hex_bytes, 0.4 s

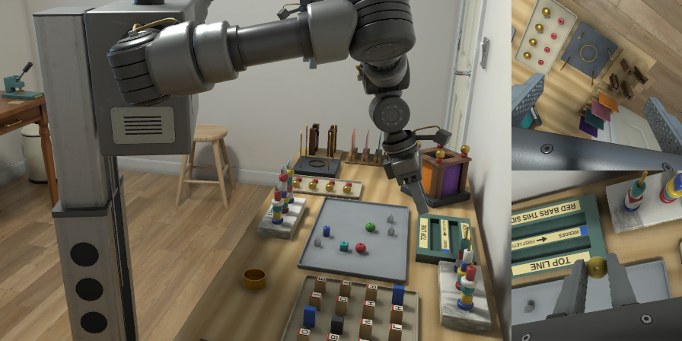R 342 461 990, 39 92 -11, -28 0 -96, 22. L 155 258 1539, 0 100 0, -6 0 100, 110. Camera 592, 0 36 93, 100 0 0

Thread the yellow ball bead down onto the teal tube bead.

BA7A46853802810802D717FF7FF800800800801000
